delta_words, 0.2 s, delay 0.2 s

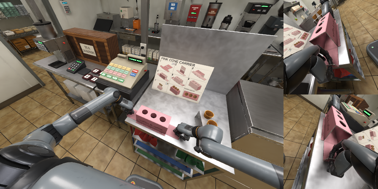R 242 642 254, 0 100 -1, -63 1 78, 0, tips 17 36 108, 24 52 109, 6 44 75, -13 40 67. L -98 640 426, 0 100 0, -100 0 5, 0, tips 16 -36 107, 24 -50 108, 6 -45 63, -14 -43 56. Base. Camera 1530, 0 72 70, 100 0 0

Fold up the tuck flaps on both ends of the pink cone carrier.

R left 6 up 31 away 4 tipleft 1t501503498i500496497m500500497r500500497 L right 7 up 31 near 1 tipnear 1 tipright 2 open 1t504492496i500506496m500500500r500500500
